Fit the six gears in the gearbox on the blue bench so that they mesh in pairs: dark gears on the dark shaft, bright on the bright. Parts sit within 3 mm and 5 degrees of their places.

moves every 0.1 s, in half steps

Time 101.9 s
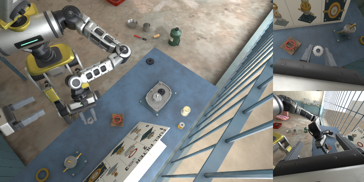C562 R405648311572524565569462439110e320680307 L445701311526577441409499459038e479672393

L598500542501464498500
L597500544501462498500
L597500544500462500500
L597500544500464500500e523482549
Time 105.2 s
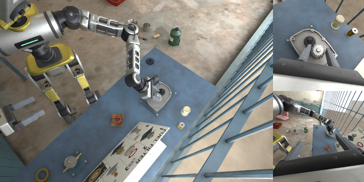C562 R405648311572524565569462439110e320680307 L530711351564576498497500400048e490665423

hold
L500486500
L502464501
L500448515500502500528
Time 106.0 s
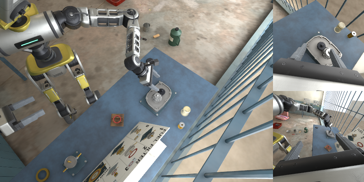C562 R405648311572524566569462439110e320680307 L529700367564576492487500401076e490655440

L495514601501518502500
L493514600499520502500
L493512600500520500500
L493512600500518500500
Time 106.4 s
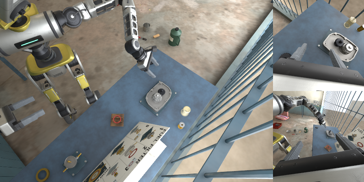C562 R405648311572524566569462439110e320680307 L528703389562576482472500404076e482637463

L493512600499518502500e439418565
L493512600499518502500
L493512600500518500500
L492516596500518500500
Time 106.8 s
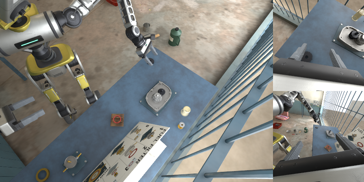C562 R405648311572524566569462439110e320680307 L526706412559576474459500409076e468620475

L495522586500516500500
L497530564500512500500e467508532
L497536532e486534527
L499530510502502501500e500534513
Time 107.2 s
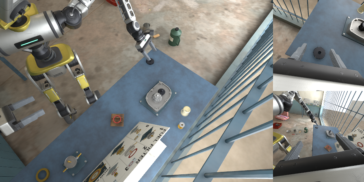C562 R405648311572524566569461439110e320680307 L525712423557576469452500412076e461621482

L500514500502502501500e503516503
hold
hold
hold
L497514491e503522505
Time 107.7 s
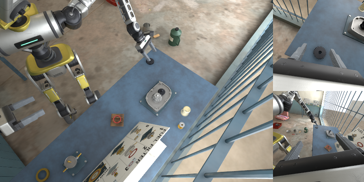C562 R405648311572524565569462439110e320680307 L525713423556577469452500412076e461623483

L491526481500498500500e506542508
L493534483e509542505
L496536493e507536504
L499532498e506534502
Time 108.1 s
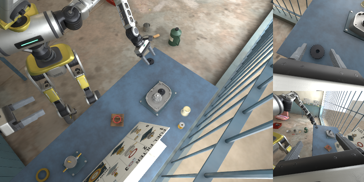C562 R405648311572524565569462439110e320680307 L524720420557577470453500412076e463632484

L500524500e504522501
L500514500e502514501
hold
hold
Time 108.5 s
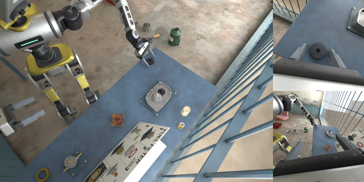C562 R405648311572524565569462439110e320680307 L524724420557577470453500412076e463635484

L499498502500500500460
L499500502500500500460
L500500500500500500460
L500500500500500500490
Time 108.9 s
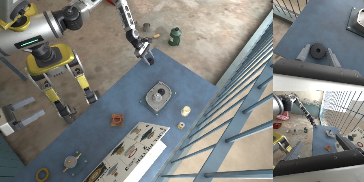C562 R405648311572524565569462439110e320680307 L524723420557577470453500412054e463635484

L500500500500500500490
L500500500500500500490
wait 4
L500478500
L501454498
L501428496
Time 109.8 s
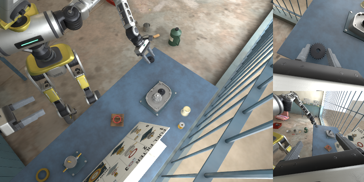C562 R405648311572524565569462439110e320680307 L524719420557577470453500412054e462632485

L503414490500498500500
L508422465500490500500
L515442436500482500500
L521468417500476500500
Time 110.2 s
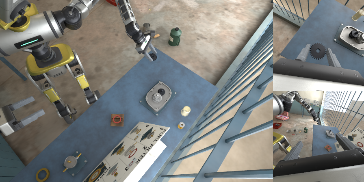C562 R405648311572524565569462439110e320680307 L526702410559577476462500408054e463626482

L521488408498474499500
L522496406499472498500
L522496406501472498500
L522496406500472500500
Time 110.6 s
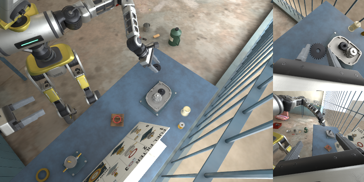C562 R405648311572524565569462439110e320680307 L531701389563577489482500402054e480638467

L522498406500472500500
L520498406501472498500
L518498407501474498500
L518498412498476499500
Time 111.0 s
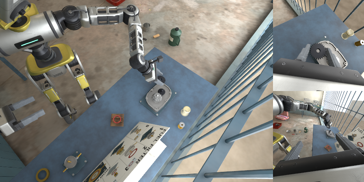C562 R405648311572525565569462439110e320680307 L535701369564577503503500400054e491650442

L515504421498478499500
L511514451501486498500
L504524478501494498500e500504473
L501518496e500500494
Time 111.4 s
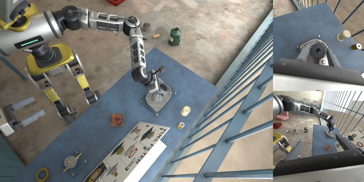C562 R405648311572524565569462439110e320680307 L537704359564577508513500401054e492655426

L500506500
hold
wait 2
L500498500
L500504500
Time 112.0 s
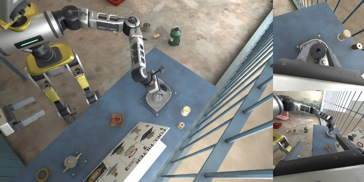C562 R405648311572524565569462439110e320680307 L538705359564577508513500401054e492655426

L500514500
L500520500
L500518500
L500516500
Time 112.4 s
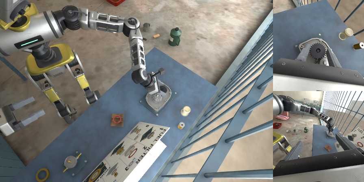C562 R405648311572524565569462439110e320680307 L538709359564577508513500401054e492657426

L500514500
L500512500
hold
hold
hold
